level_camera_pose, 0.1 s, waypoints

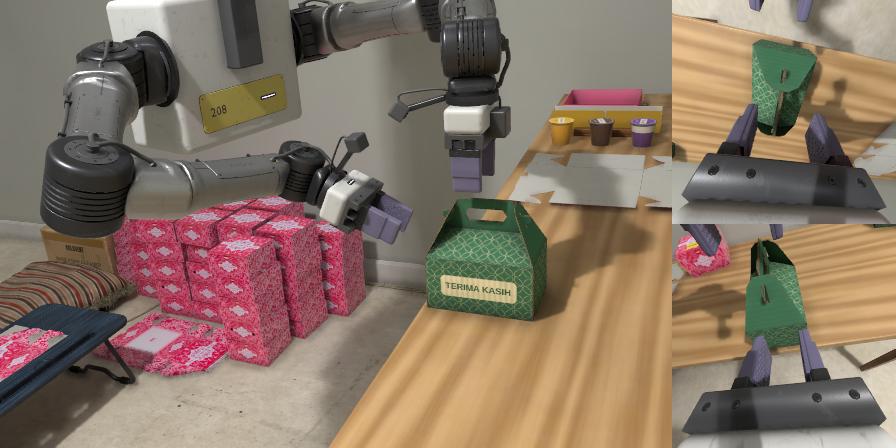R 50 389 937, 82 43 -39, -43 0 -90, 36. L 161 315 909, 0 100 0, 43 0 90, 60. Base. Camera 1282, -4 38 93, 99 10 0
R512597484582543461457500410036 L540579477500600500543500590060 B500500500

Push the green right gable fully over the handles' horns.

R499597485582543461457500410060 L541561484500600500542500591060
